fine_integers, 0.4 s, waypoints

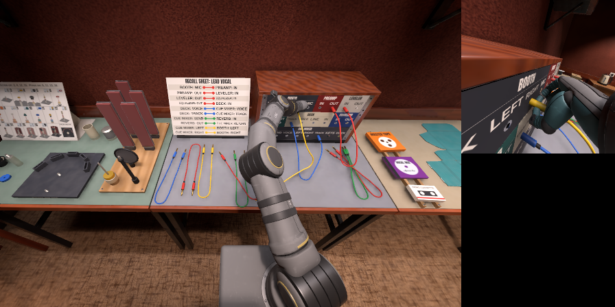R 711 -146 218, 59 -19 -78, 8 -95 29, 2, tips 11 28 90, 16 45 91, 6 39 51. Base. Head 0 49. Camera 15 159 710, 66 0 -75, 0 -100 0
71083,-14609,21843,27379,2406,8877,180,1142,2769,9007,1577,4542,9080,579,3875,5108,0,0,0,-14,8515

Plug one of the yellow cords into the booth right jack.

70777,-14446,21759,27388,2496,8884,0,1787,4860,7672,1975,2847,7788,555,3798,5215,41,-7,0,-11,8514
